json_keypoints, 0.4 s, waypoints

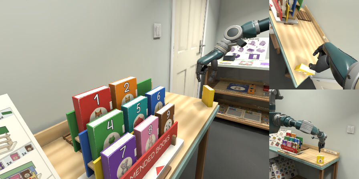R 389 -412 157, 2 3 -100, 82 57 3, 20, tips 15 22 124, 15 71 126, 7 44 74, -10 40 66, -21 39 60. Base. Camera 219 344 373, 59 -74 -34, -79 -61 -5
{"arm": {"points": [387.0, -415.2, 277.1, 372.8, -423.0, 156.5, 405.9, -400.2, 157.9], "thumb": [14.7, 22.4, 124.5], "index": [15.4, 71.2, 125.6], "middle": [6.6, 44.0, 73.9], "ring": [-9.6, 40.1, 65.8], "little": [-21.3, 39.3, 59.8]}, "base": [0.0, 0.0, 0.000]}

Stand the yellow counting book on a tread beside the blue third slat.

{"arm": {"points": [369.4, -443.6, 249.9, 355.8, -453.2, 129.4, 389.7, -430.6, 130.6], "thumb": [14.9, 22.2, 124.5], "index": [15.3, 71.2, 125.6], "middle": [6.6, 43.9, 73.8], "ring": [-9.6, 40.1, 65.6], "little": [-21.1, 39.4, 59.5]}, "base": [0.0, 0.1, 0.000]}
